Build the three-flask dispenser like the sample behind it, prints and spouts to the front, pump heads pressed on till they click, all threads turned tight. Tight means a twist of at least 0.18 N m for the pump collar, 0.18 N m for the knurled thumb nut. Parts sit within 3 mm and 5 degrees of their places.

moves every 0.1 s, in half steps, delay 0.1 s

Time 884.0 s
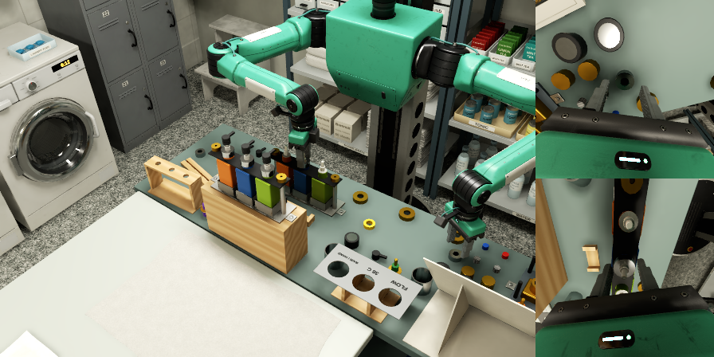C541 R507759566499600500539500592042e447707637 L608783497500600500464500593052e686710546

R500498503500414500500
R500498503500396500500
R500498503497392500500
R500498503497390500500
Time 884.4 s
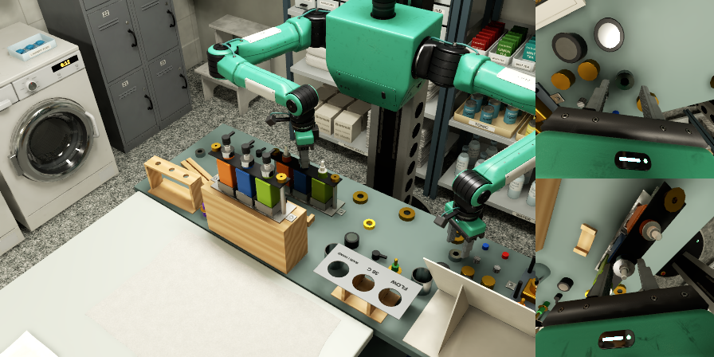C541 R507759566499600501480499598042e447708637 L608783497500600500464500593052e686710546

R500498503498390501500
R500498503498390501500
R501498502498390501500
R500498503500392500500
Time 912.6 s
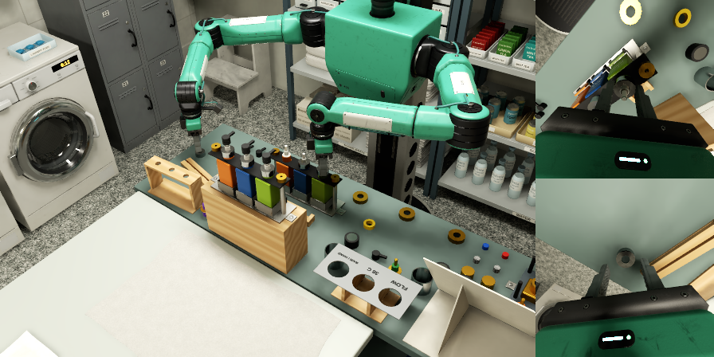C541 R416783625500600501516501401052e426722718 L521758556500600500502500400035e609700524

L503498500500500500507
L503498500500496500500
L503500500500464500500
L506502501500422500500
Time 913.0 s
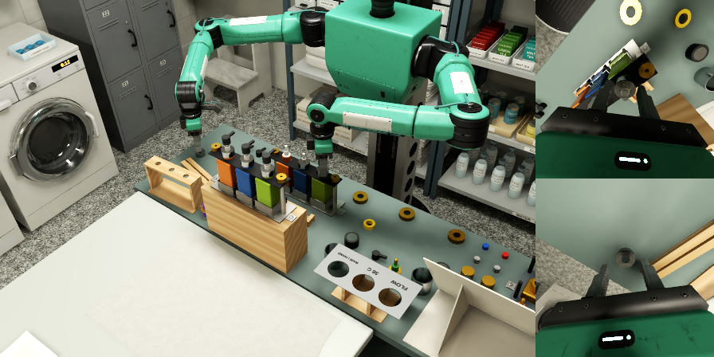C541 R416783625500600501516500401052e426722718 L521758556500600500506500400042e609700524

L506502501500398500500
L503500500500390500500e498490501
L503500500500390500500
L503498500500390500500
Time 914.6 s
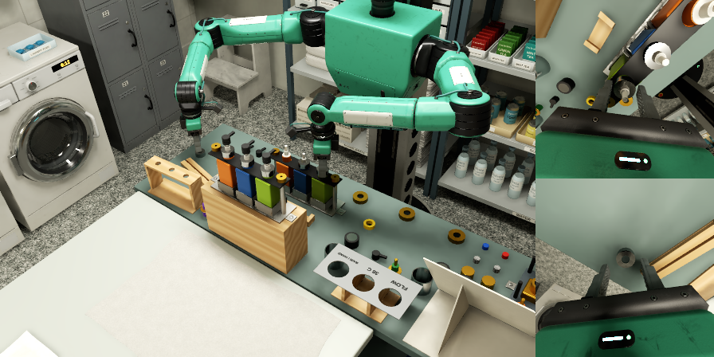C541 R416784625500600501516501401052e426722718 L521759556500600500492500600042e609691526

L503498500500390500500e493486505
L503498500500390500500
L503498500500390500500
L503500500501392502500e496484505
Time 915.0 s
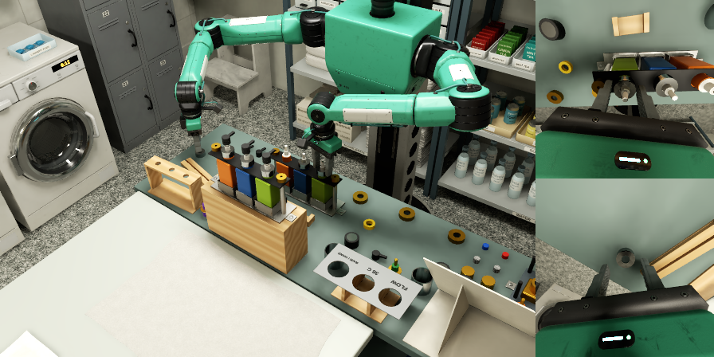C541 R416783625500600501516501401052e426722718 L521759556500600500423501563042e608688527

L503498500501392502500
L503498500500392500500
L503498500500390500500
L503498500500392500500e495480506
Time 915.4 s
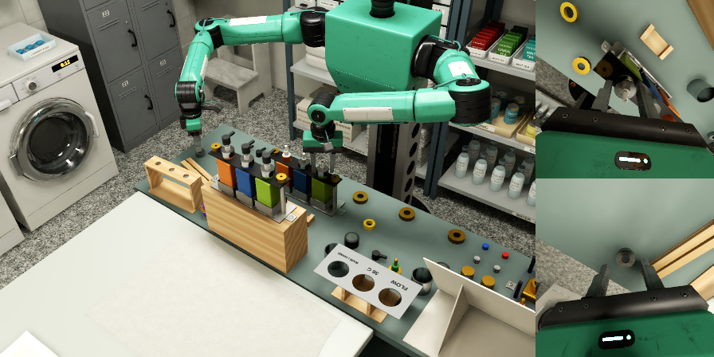C541 R416783625500600501516501401052e426722718 L521759556500600500400500499042e608685527

L503498500500426500500
L503498500500470500500
L503498500500494500500
L503498500500500500488
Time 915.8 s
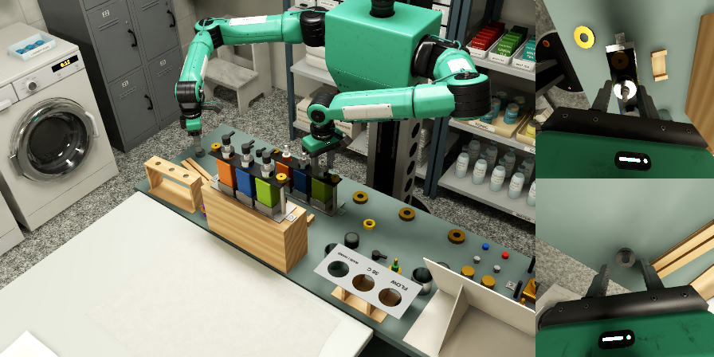C541 R416783625500600501516500401052e426722718 L521759556500600500415500448042e608682528

hold
hold
hold
L503498500500504500500
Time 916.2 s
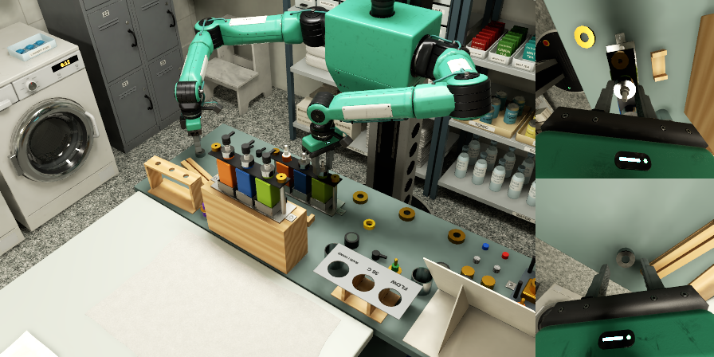C541 R416784625500600501516501401052e426722718 L521759556500600500415500448035e608682528

L503498500500536500493
L503500500500578500504
L503500500500604500500
L503500500500610500500
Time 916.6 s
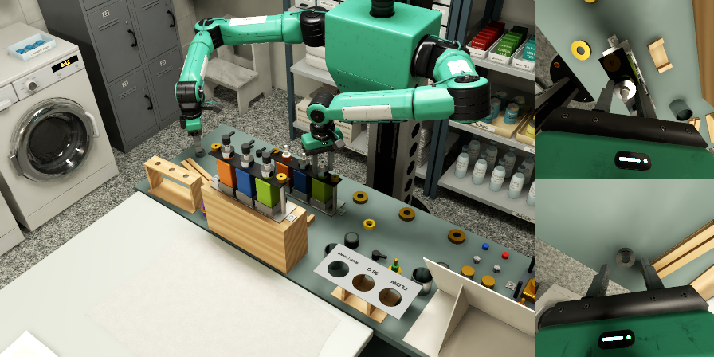C541 R416783625500600501516501401052e426722718 L521759556500600499400500493035e608685527

L503500500500610500500e501520494
L504500502501610502500
L504500502501610502500
L503500500500612500500e498514497
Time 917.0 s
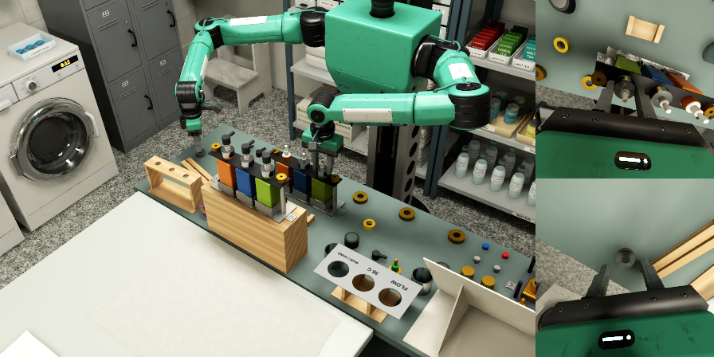C541 R416784625500600501516501401052e426722718 L521759556500600500420500560035e609688527

L503500500500610500500
L503500500500610500500
L503500500500610500500
L503500500500612500500e500512497
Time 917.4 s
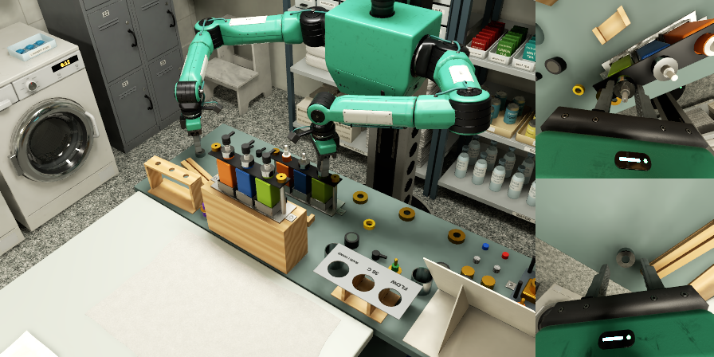C541 R416783625500600501516500401052e426722718 L521759556500600500488500599035e609691526

L503500500500610500500
L504500502500610500500
L503500500500610500500
L503500500500610500500
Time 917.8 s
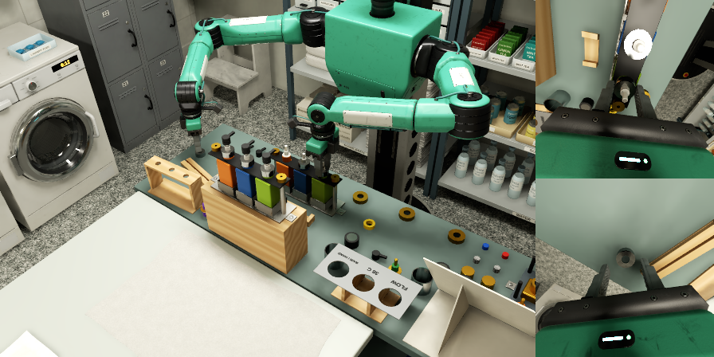C541 R416784625500600501516501401052e426722718 L521759556500600499572500570035e609695525

L503500500502610499500e500510497
L504500502502610499500
L504500502500610500500
L504500502500610500500
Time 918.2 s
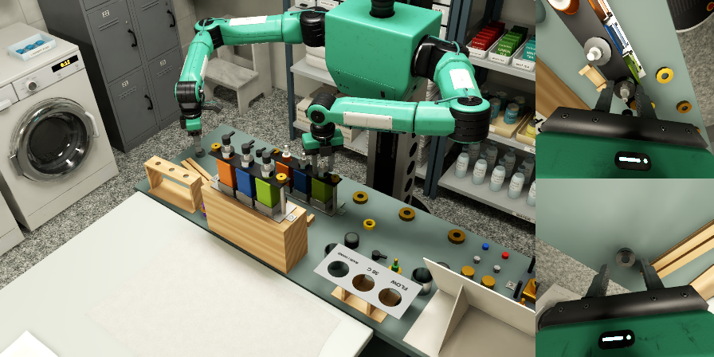C541 R416783625500600501516500401052e426722718 L521759556500600500600500506035e609696525

L503500500502610499500
L503500500502612499500e499508498
L504500502500612500500
L504500502500610500500
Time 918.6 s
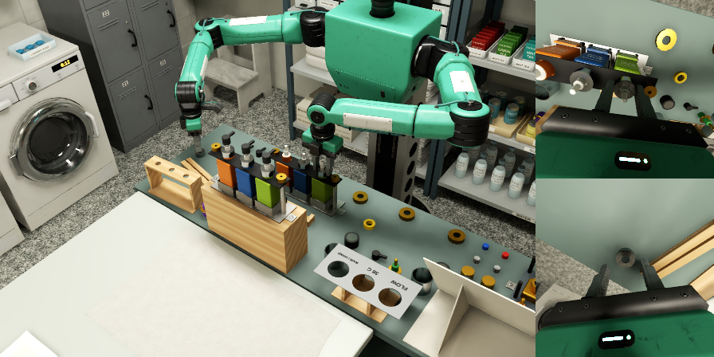C541 R416783625500600501516500401052e426722718 L521759556500600500566500425035e609699524

L503500500500610500500
L503500500500608500500e497508500
L504500502500574500500
L504500502500530500500
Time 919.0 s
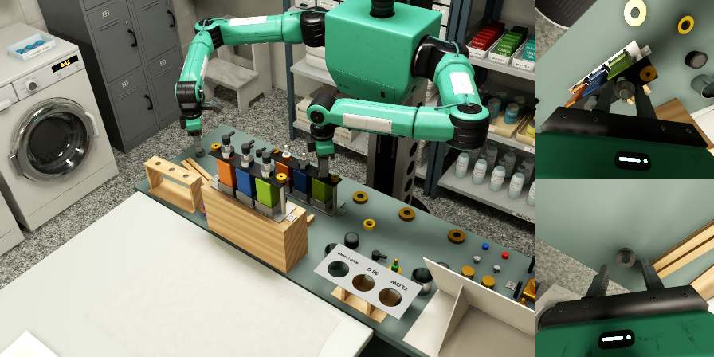C541 R416784625500600501516501401052e426722718 L521759556500600500504500400035e609701524

hold
hold
L503500500500500500510
L503500500500500500507
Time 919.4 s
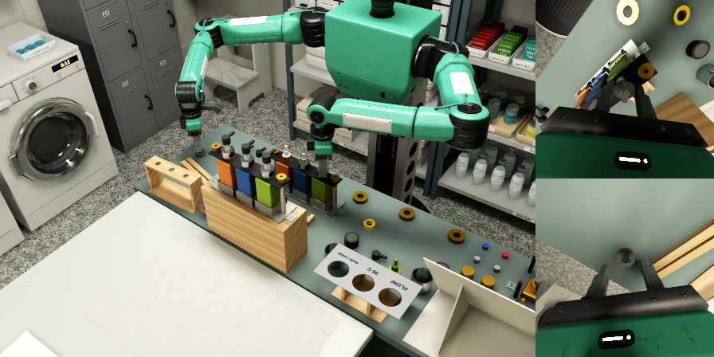C541 R416784625500600501516501401052e426722718 L521759556500600500497500400045e609701524

L503498500500496500500
L503498500501464502500
L503498500501422502500
L503498500500400500500
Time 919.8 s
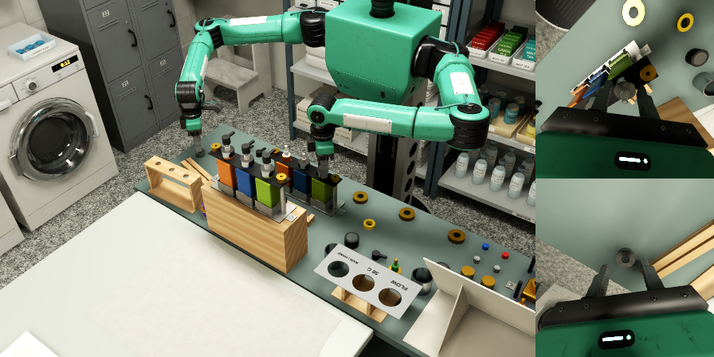C541 R416783625500600501516501401052e426722718 L521759556500600500525500403042e609701524

L503498500500394500500e497486502
L503498500500394500500
L508498509502392499500
L512498511502392499500
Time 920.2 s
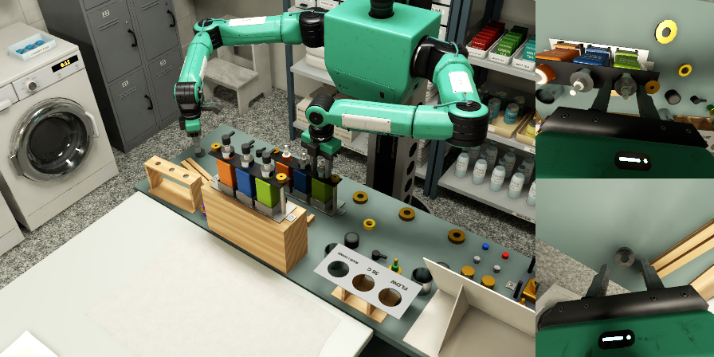C541 R416784625500600501516501401052e426722718 L520760555500600500580500440042e609699524

L507498503500392500500e498492501
L502500499500392500500
L499500498501392502500
L502498499501392502500e497492502
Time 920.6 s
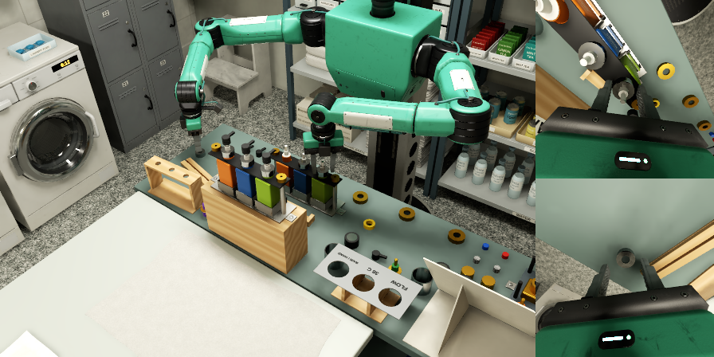C541 R416783625500600501516501401052e426722718 L521759556500600500599500515042e609697525

L504498499500394500500
L503498500500392500500e497486502
L503498500500392500500
L503498500500394500500
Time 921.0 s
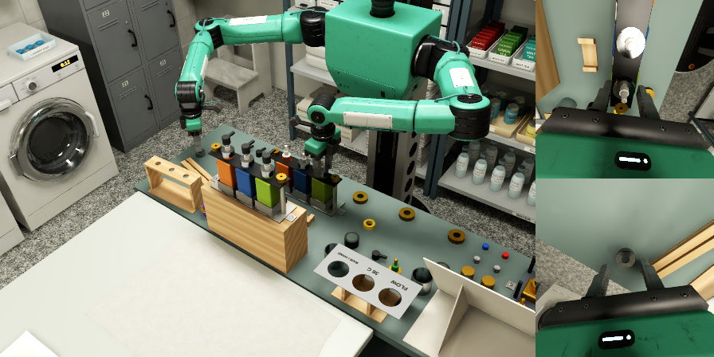C541 R416783625500600501516500401052e426722718 L521759556500600500559500581042e609695525

L503500500500396500500e500486503
L503498500501428502500
L501496502500470500500
L503498500500494500500
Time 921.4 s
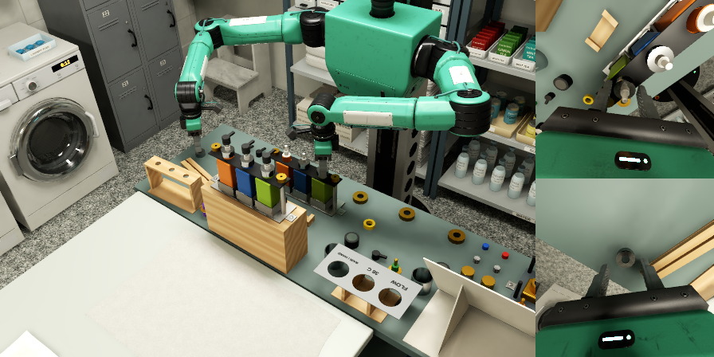C541 R416783625500600501516501401052e426722718 L521759556500600500502500600042e609692526

L503500500500500500488
hold
hold
hold
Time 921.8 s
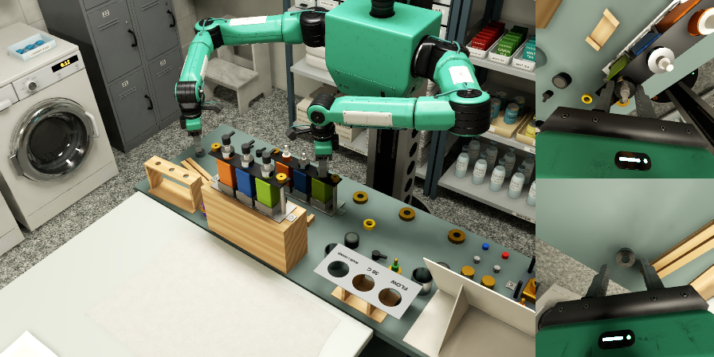C541 R416783625500600501516501401052e426722718 L521759556500600500502500600035e609692526

L503498500498504501500
L503498500498534501493
L503500500500572500504
L503500500500594500500
L503500500500600500500
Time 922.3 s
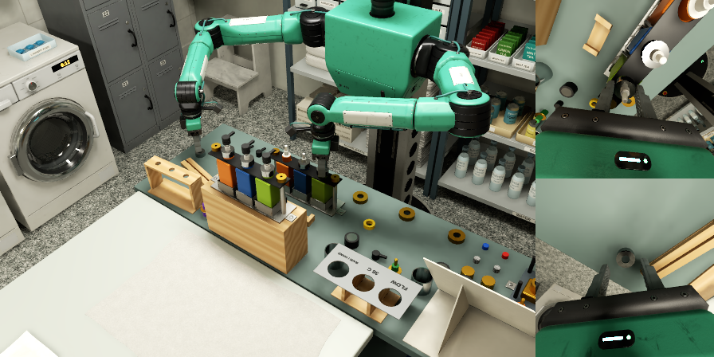C541 R416783625500600501516501401052e426722718 L521759556500600500536500593035e609694525

L503500500500602500500e499508498
L503500500501602502500
L503500500501602502500
L503500500500600500500
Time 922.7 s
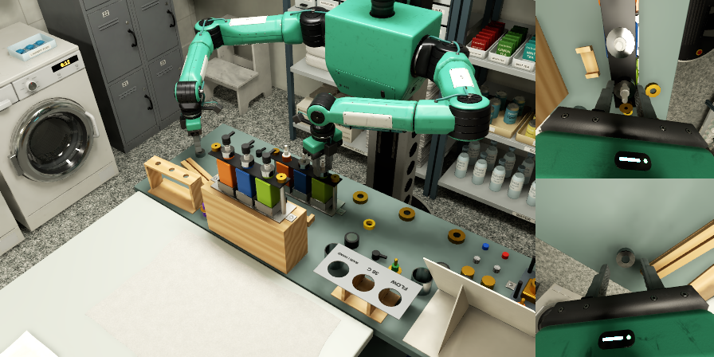C541 R416783625500600501516500401052e426722718 L521759556500600500585500552035e609695525

L503500500498600501500
L504500502498598501500e497506500
L504500502500584500500
L504500502500566500500
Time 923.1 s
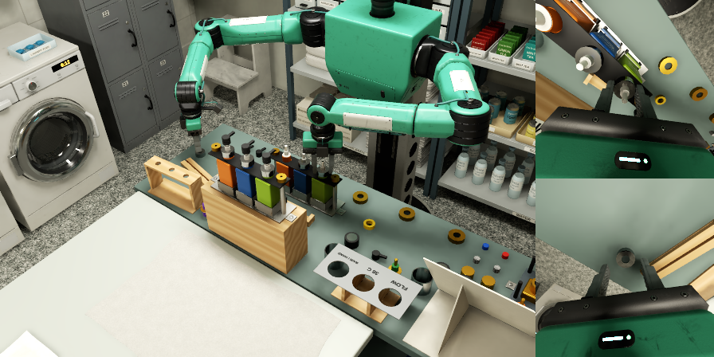C541 R416783625500600501516501401052e426722718 L521759556500600500598500483035e609698525

L504500502501554502500
L504500502501550502500
L504500502500550500500
L502500503500550500500
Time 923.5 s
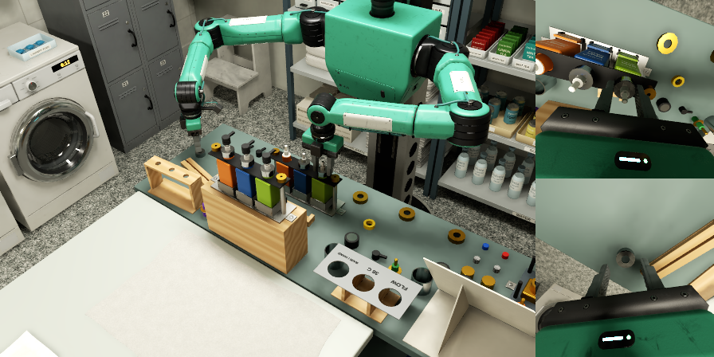C541 R416784625500600501516501401052e426722718 L521759556500600500579500439035e609699524

L502500503502550499500
L503500500503548500500
L503500500501538502500
L503498500498526501500
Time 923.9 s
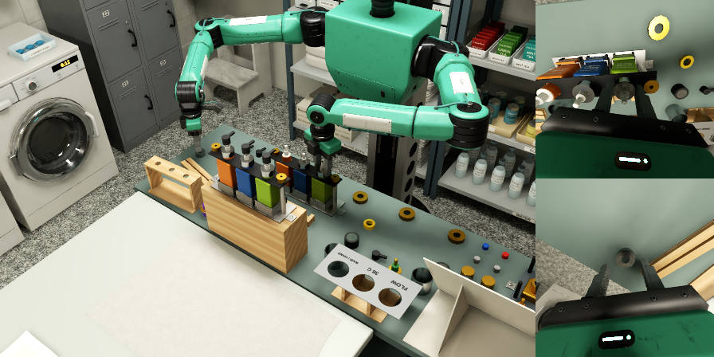C541 R416783625500600501516500401052e426722718 L521759556501600500556500417035e609700524

L503498500500494500500
hold
hold
hold
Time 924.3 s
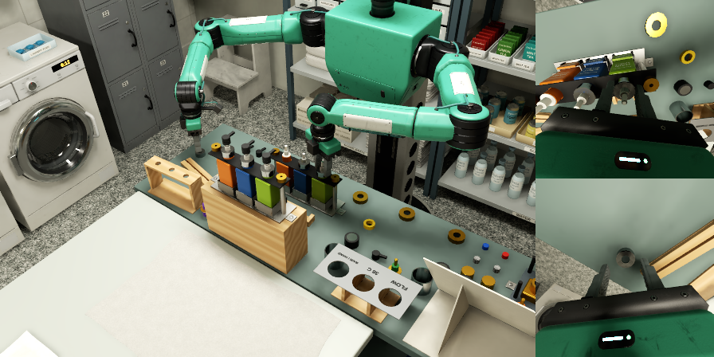C541 R416784625500600501516501401052e426722718 L521759556500600500553500415034e609701524

hold
L503498500500512500500
L503498500500520500500
L503498500500514500500
hold
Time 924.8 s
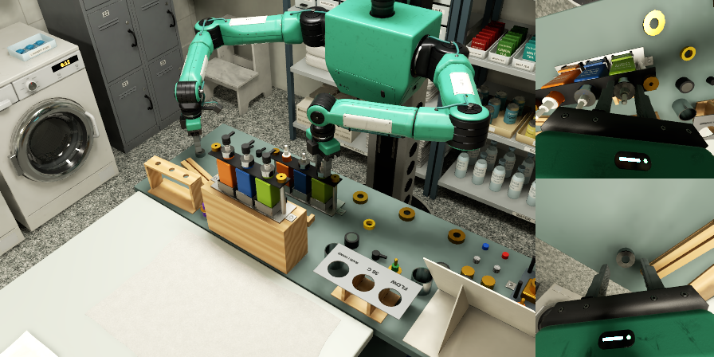C541 R416783625500600501516501401052e426722718 L521759556501600500547500412034e609701524

hold
R504508499 L503498500500504500510
R504520499498500501500 L503496500500504500509
R504528499 L503486500
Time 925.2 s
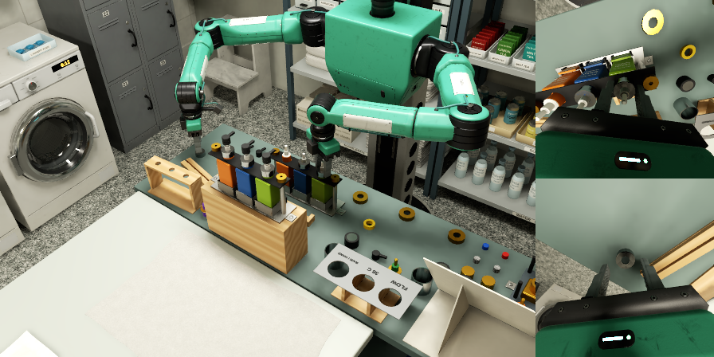C541 R416785625500600500516500401052e426722718 L521759556501600501546500411043e609701524

R504526499 L503470498
R504518499 L503442498
R503510500500500500478 L507424493500496500495
L527430462500472500500e536464502
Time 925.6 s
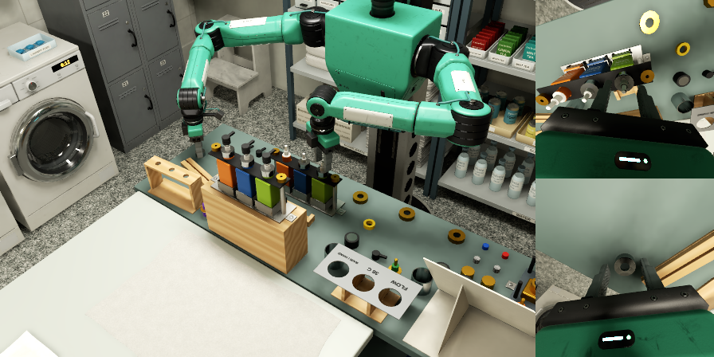C541 R417790625500600500516500401052e426724717 L521751556501600500545500411038e609698524

L546450426500448500500
L554482413501432502500
L551508416501424502500
R502498499500500500494 L547528424500422500500
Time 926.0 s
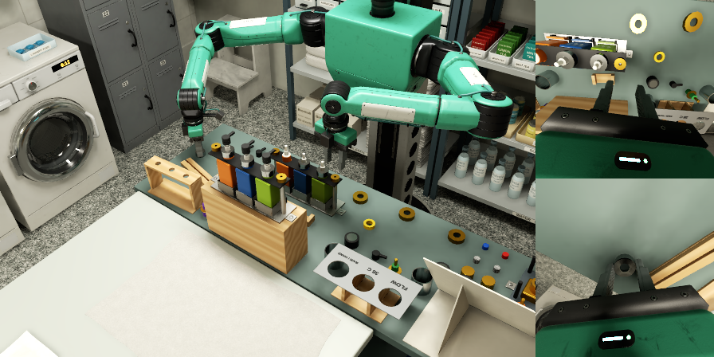C541 R417790625500600500516500401035e426724717 L530743541500600501576501435038e621694524

L544540430497424500500
L542546431497422500500e542516500
L542546431500422500500e537516501
L544546430500422500500e536516502
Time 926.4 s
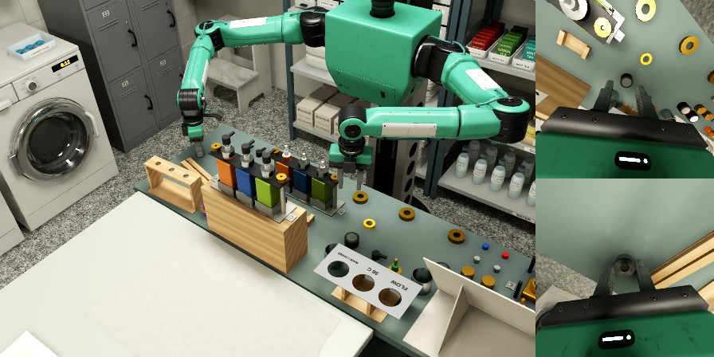C541 R417791625500600500516500401034e426724717 L539752525500600500599500488038e632697524

L546550429499422498500
L547552424497422500500
R501498502 L549556420498426501500
L546564426498442501500
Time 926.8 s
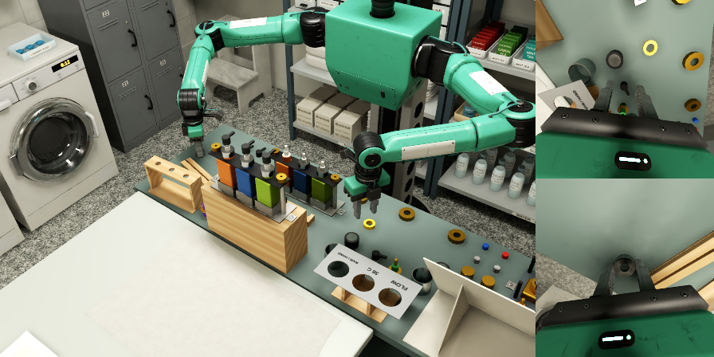C541 R417791625500600500516500401034e426724717 L548763509500600500590500544038e640702525

L539568441500460500500
L523568467499480498500
L508562490
L500546503498500501500
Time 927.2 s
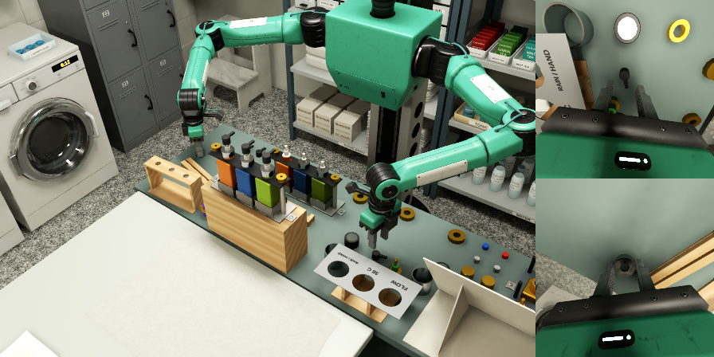C541 R417791625500600500516500401034e426724717 L555778499501600500576499565038e644708525

L501528504
L502512503
hold
hold
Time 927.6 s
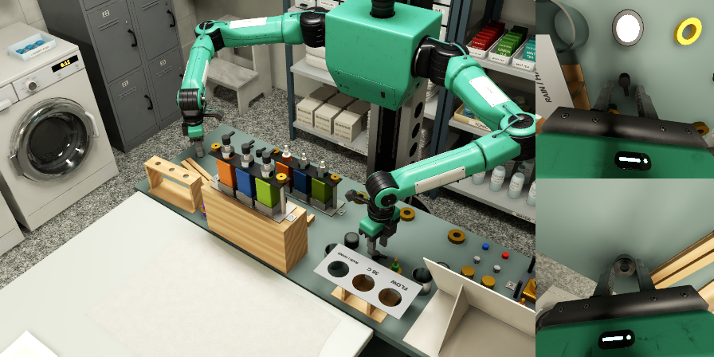C541 R417791625500600500516500401034e426724717 L554783499500600500576500565038e643711525

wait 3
L501496502
L500496503
hold
hold
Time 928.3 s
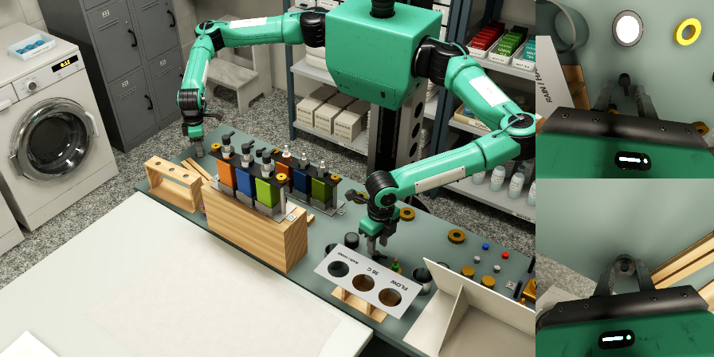C541 R417791625500600500516500401034e426724717 L554783499500600500576500565038e643711525

hold
R501484502
R501466502
R501436502
R504412499
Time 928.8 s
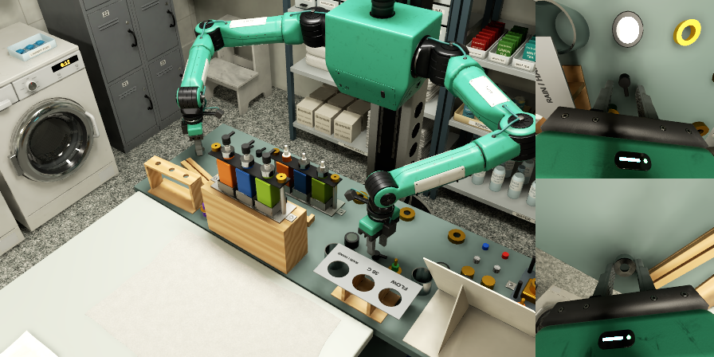C541 R417788625500600500516500401034e426723718 L554783499500600500576500565038e643711525

R520400491500494500500
R543400478500486500500
R571420458501474502500e492476450
R594440442501460502500e491476431
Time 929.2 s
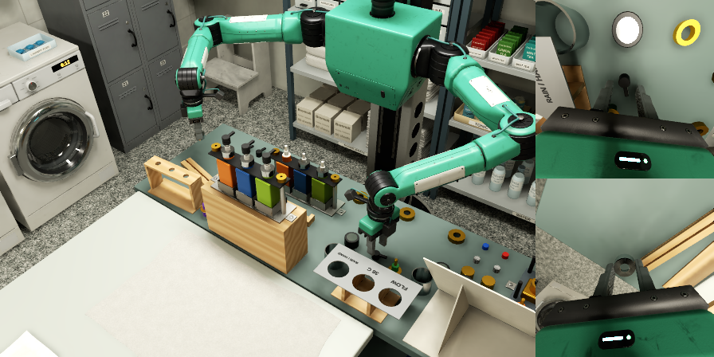C541 R422766621500600499522499403034e425717713 L554783499500600500576500565038e643711525

R605454437500450500500
R606454436500444500500
R607452437500438500500
R607452437500434500500
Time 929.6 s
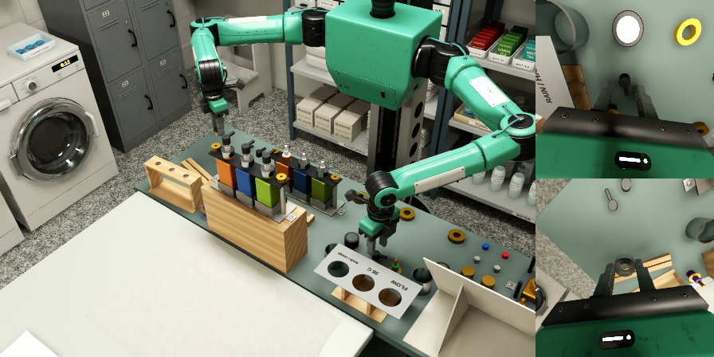C541 R441757609499600500552500415034e424714700 L554783499500600500576500565038e643711525

R607454437499434498500
R605454437499436498500
R605454437500436500500
R603456438500440500500e531458398
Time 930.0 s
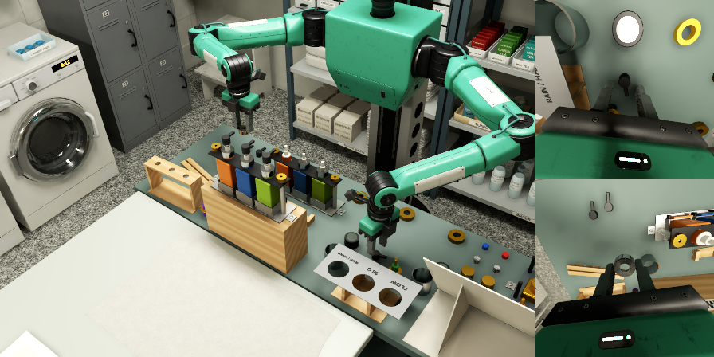C541 R467746594500600500589500454034e428709673 L554783499500600500576500565038e643711525

R601470439500446500500e537444406 L501498502
R597486443500454500500
R578506455499468498500
R558518467499480498500
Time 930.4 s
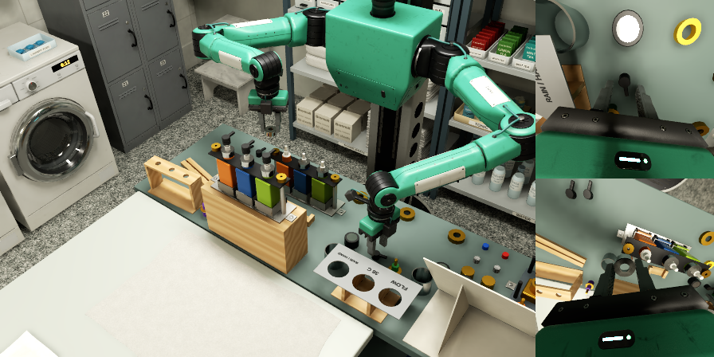C541 R486741582499600500599501488034e435702658 L554783499500600500576500565038e643711525

R533522482497488500500
R517520493
R506512501500498500500
hold
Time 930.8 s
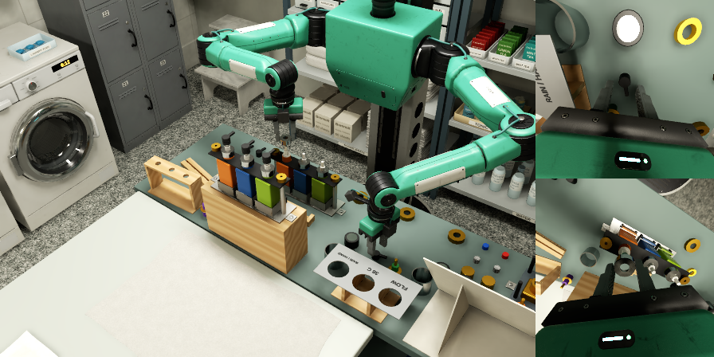C541 R494746576500600500600500498034e439704650 L554783499500600500576500565038e643711525

hold
hold
hold
R498498504
hold
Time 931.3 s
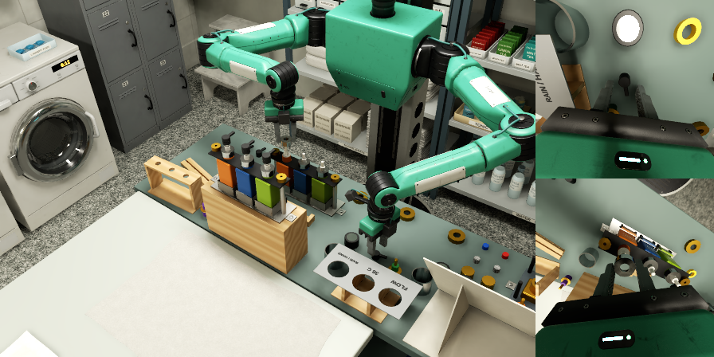C541 R494746576500600500600500499034e439704650 L554783499500600500576500565038e643711525

hold
hold
R499508506
R499518506
R498526504
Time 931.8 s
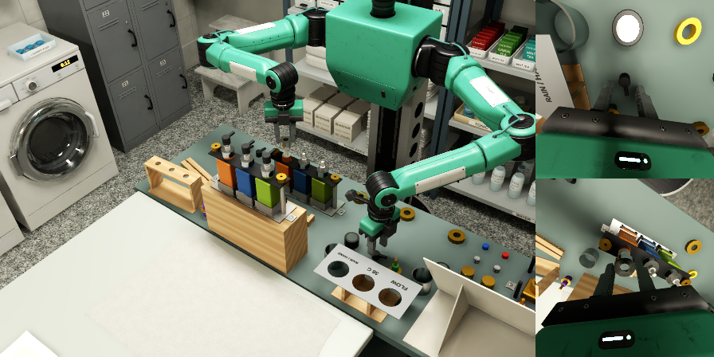C541 R494747577500600500600500499034e438705650 L554783499500600500576500565038e643711525

R500530503
R500528503
R500522503
R500514503
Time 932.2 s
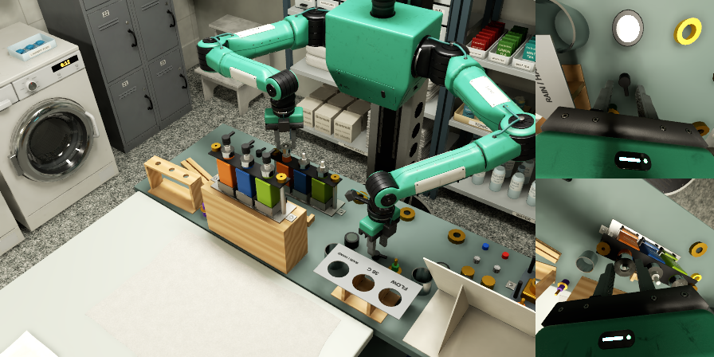C541 R494753577500600500600500499034e438708650 L554783499500600500576500565038e643711525

R500508503
hold
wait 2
R500500503
R500504503
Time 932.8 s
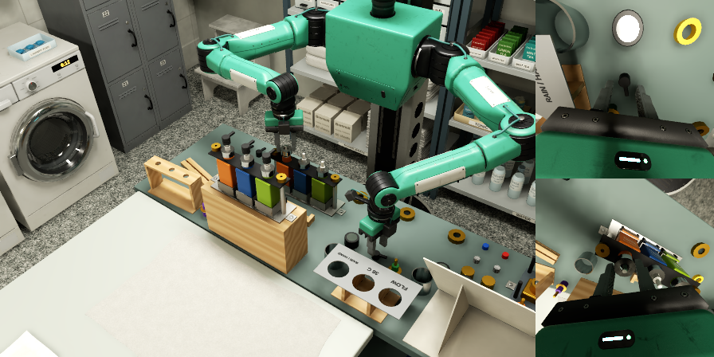C541 R494755577500600500600500499034e438709650 L554783499500600500576500565038e643711525

R501506504
R501506504
R500508503
R500508503
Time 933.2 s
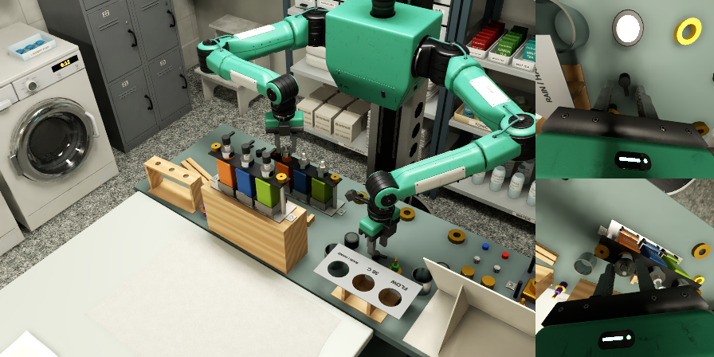C541 R494757577500600500600500499034e438710650 L554783499500600500576500565038e643711525

R500506503
R500504503
hold
hold
